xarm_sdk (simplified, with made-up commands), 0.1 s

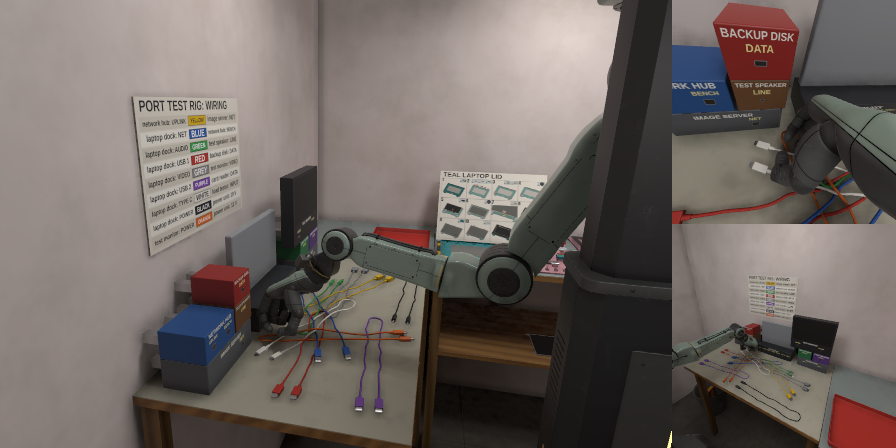R 95 657 28, -43 8 -90, 45 88 -13, 9, tips 23 36 128, 24 77 130, 8 52 89, -13 48 80. Base. Camera -743 310 545, 94 23 -27, 24 -97 1
arm.set_servo_cartesian([94.8, 656.8, 28.2, -171.6, -25.0, 149.6])
arm.set_gripper_position(70)
arm.move_thumb(22.6, 36.0, 128.3)
arm.move_index(23.7, 76.7, 130.4)
arm.move_middle(7.9, 52.5, 89.4)
arm.move_ring(-13.5, 48.2, 80.2)
base.move(0.0, 0.0, 0.0)

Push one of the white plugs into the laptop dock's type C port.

arm.set_servo_cartesian([93.1, 658.2, 27.0, -171.6, -25.0, 149.6])
arm.set_gripper_position(39)
arm.move_thumb(22.6, 39.0, 127.8)
arm.move_index(23.7, 73.7, 129.9)
arm.move_middle(7.8, 52.5, 88.9)
arm.move_ring(-14.2, 48.2, 79.7)
base.move(-0.1, 0.0, 0.0)
